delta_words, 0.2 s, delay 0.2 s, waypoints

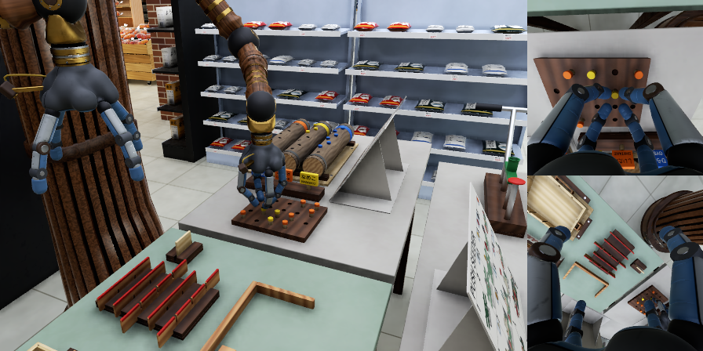R -326 282 706, 0 100 0, 48 0 87, 195, tips 0 -110 179, 109 0 179, 0 109 179, -109 0 179. L -14 558 1062, 0 100 0, -95 0 -31, 27, tips 0 24 178, 23 0 178, 0 -23 179, -24 0 178. Base. Camera 621, -1 41 91, 100 2 0

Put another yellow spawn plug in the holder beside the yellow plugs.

R right 0 tipaway 0 L down 21 tipaway 0 close 9t500495501i495500500m500505501r504500501 B499500500
